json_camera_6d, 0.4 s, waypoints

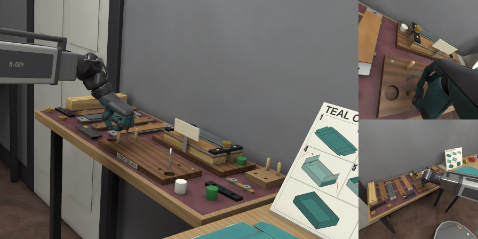R -188 45 1486, -13 96 25, 99 11 10, 0, tips 17 42 99, 21 52 99, 7 32 70, -8 29 64, -17 31 56. Base. Camera 527, 9 -96 -28
{"arm": {"position": [-0.188, 0.045, 1.486], "rotation": [-0.066, -0.256, 0.965, 0.990, 0.106, 0.095], "gripper": 0.000, "thumb": [0.017, 0.042, 0.099], "index": [0.021, 0.052, 0.099], "middle": [0.007, 0.032, 0.070], "ring": [-0.008, 0.029, 0.064], "little": [-0.017, 0.031, 0.056]}, "base": [0.000, 0.000, 0.000]}

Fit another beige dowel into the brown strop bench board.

{"arm": {"position": [-0.190, 0.059, 1.488], "rotation": [-0.066, -0.252, 0.965, 0.989, 0.110, 0.096], "gripper": 0.000, "thumb": [0.019, 0.049, 0.098], "index": [0.022, 0.045, 0.096], "middle": [0.007, 0.033, 0.071], "ring": [-0.008, 0.029, 0.064], "little": [-0.016, 0.031, 0.058]}, "base": [0.000, 0.000, 0.000]}
